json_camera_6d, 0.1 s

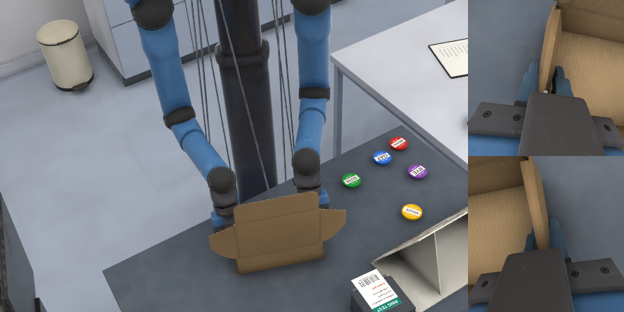R 1 269 1726, 16 91 38, -98 18 -4, 13. L 230 218 1726, 15 91 38, -98 18 -4, 24. Base. Camera 1412, -11 -71 -69
{"right": {"position": [0.001, 0.269, 1.726], "rotation": [0.108, 0.364, -0.925, -0.982, 0.185, -0.042], "gripper": 0.013}, "left": {"position": [0.230, 0.218, 1.726], "rotation": [0.109, 0.363, -0.925, -0.982, 0.182, -0.044], "gripper": 0.024}, "base": [0.000, 0.000, 0.000]}

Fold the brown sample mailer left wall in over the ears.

{"right": {"position": [0.002, 0.273, 1.731], "rotation": [0.112, 0.367, -0.924, -0.981, 0.191, -0.043], "gripper": 0.007}, "left": {"position": [0.236, 0.223, 1.730], "rotation": [0.110, 0.366, -0.924, -0.982, 0.184, -0.044], "gripper": 0.024}, "base": [0.000, 0.000, 0.000]}
